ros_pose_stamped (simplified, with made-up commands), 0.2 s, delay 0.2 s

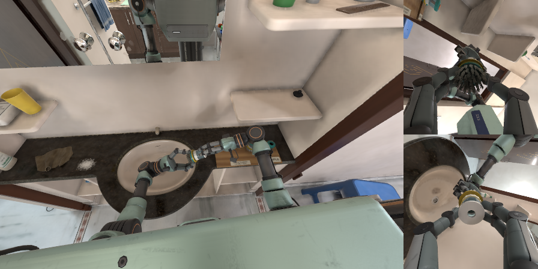R 423 -62 1035, -2 93 -38, -25 36 90, 36, tips 0 -27 145, 12 27 146, -12 26 146. L 421 2 1012, 1 -93 36, 48 32 82, 39, tips 0 28 145, 12 -28 146, -12 -27 146. Base. Camera 125 -10 1604, 57 -8 -82, -14 -99 0
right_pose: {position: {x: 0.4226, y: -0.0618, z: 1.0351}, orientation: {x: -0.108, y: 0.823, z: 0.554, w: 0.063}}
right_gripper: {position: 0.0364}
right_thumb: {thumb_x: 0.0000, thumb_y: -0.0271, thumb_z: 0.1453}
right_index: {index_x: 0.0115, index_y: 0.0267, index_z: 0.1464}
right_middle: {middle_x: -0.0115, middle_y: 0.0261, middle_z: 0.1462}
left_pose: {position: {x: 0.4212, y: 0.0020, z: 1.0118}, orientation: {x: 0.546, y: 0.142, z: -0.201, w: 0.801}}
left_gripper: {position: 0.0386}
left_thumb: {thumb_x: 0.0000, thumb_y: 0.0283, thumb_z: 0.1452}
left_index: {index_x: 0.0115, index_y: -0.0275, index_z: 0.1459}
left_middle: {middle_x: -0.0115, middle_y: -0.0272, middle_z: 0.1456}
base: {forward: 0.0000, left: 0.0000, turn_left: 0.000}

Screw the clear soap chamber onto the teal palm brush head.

right_pose: {position: {x: 0.4210, y: -0.0608, z: 1.0351}, orientation: {x: 0.205, y: 0.804, z: 0.537, w: -0.150}}
right_gripper: {position: 0.0215}
right_thumb: {thumb_x: 0.0000, thumb_y: -0.0088, thumb_z: 0.1399}
right_index: {index_x: 0.0115, index_y: 0.0128, index_z: 0.1424}
right_middle: {middle_x: -0.0115, middle_y: 0.0131, middle_z: 0.1431}
left_pose: {position: {x: 0.4196, y: 0.0020, z: 1.0110}, orientation: {x: 0.561, y: -0.065, z: 0.114, w: 0.817}}
left_gripper: {position: 0.0236}
left_thumb: {thumb_x: 0.0000, thumb_y: 0.0051, thumb_z: 0.1373}
left_index: {index_x: 0.0115, index_y: -0.0085, index_z: 0.1402}
left_middle: {middle_x: -0.0115, middle_y: -0.0093, middle_z: 0.1406}
base: {forward: -0.0001, left: 0.0002, turn_left: 0.000}
